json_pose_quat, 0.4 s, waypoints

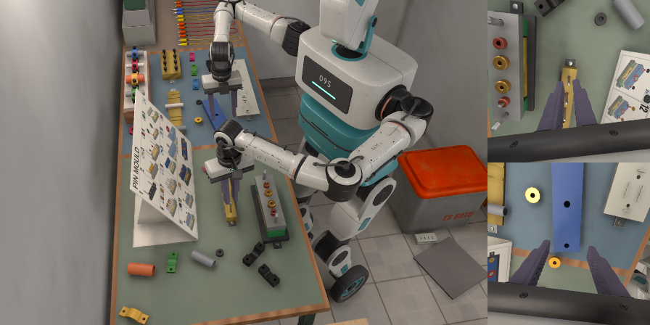R 310 -309 89, 0 1 -100, -93 37 0, 66. L 503 29 96, 0 0 -100, 98 -18 0, 16. Base. Camera 933 717 1110, -39 -56 -73, -82 57 0
{"right": {"position": [0.310, -0.309, 0.089], "rotation": [0.002, -0.563, 0.826, 0.004], "gripper": 0.066}, "left": {"position": [0.503, 0.029, 0.096], "rotation": [0.002, 0.767, 0.641, -0.001], "gripper": 0.016}, "base": [0.000, 0.000, 0.000]}

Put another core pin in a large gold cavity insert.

{"right": {"position": [0.297, -0.380, 0.058], "rotation": [-0.002, -0.614, 0.790, 0.000]}, "left": {"rotation": [0.001, 0.767, 0.641, -0.001]}}
